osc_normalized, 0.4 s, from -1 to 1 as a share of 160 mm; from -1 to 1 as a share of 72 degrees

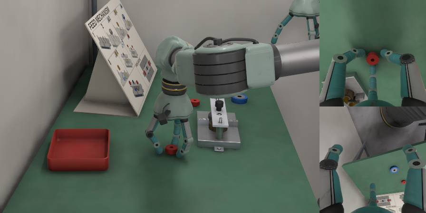R 501 -145 174, 0 0 -100, 0 100 0, 142, tips 0 -82 147, 71 41 147, -71 41 147. L 424 446 16, 0 0 -100, 45 89 0, 42, tips 0 29 147, 25 -14 146, -25 -14 146. Base. Camera -421 1199 605, 70 -59 -39, -63 -77 3

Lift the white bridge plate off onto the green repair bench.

[0.000, 0.000, 0.000, 0.000, 0.000, 0.000, -1.00, 0.000, 0.000, 0.000, 0.000, 0.000, 0.000, 0.000, 0.000, 0.000, 0.003, -0.006, 0.069, 0.000, 0.000, 0.000, 0.40, 0.000, 0.000, 0.000, 0.000, 0.000, 0.000, 0.000, 0.000, 0.000, 0.000, 0.000, 0.000]
